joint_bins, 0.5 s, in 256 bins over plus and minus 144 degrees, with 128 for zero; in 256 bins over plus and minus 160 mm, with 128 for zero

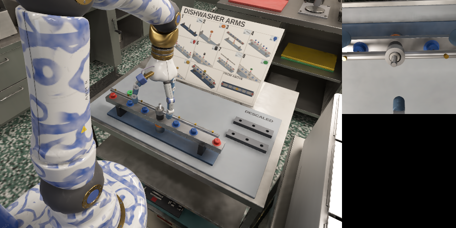R joints 2 8 7 114 0 66 -53, 403 30 140, -13 0 -99, 52 85 -7, 124, tips 0 -68 147, 61 35 147, -61 35 147. Torso joints 518. Base. Camera -49 -270 598, 64 36 -68, 51 -86 3

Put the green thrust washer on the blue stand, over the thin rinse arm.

124 130 130 122 128 130 140 160 128 135 128 115 120 128 140 121 128 128 128 128 128
